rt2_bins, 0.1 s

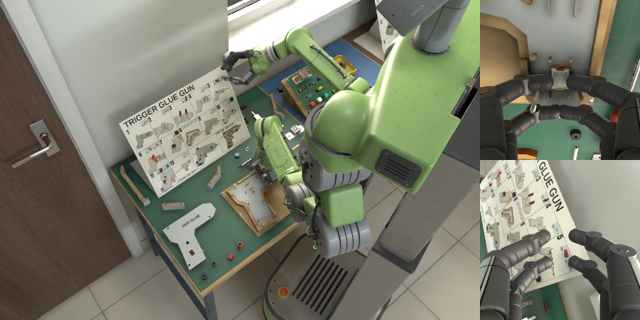R 594 -115 1046, 69 48 -54, 72 -50 48, 20, tips 18 -18 147, 18 18 146, -18 18 146, -18 -18 146. L 359 -23 770, -1 -5 -100, 97 -25 0, 12, tips 18 14 130, 18 -15 130, -18 -6 128, -18 6 128. Base. Camera -67 696 2009, 35 -46 -81, -80 -60 0

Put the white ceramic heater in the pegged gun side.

0 127 121 118 121 135 127 215 128 128 128 128 128 128 128 128 128 128 128 128 128 128 128 128 128 128 229 128 130 128 128 126 129 128 127 128 128 129 128 128 128 128
